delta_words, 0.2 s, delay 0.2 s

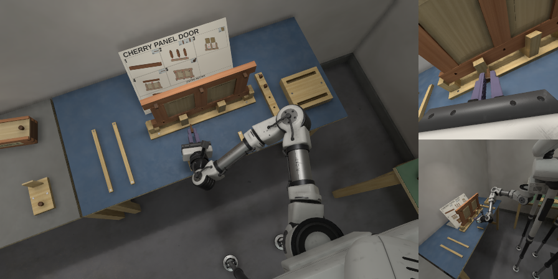R -69 1138 360, -22 38 90, 97 15 17, 11. Base. Camera 1228, 0 96 28, 100 0 0

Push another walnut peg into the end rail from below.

R left 89 down 7 near 14 tipaway 11 ccw 9 tipright 5 close 11 B500500500
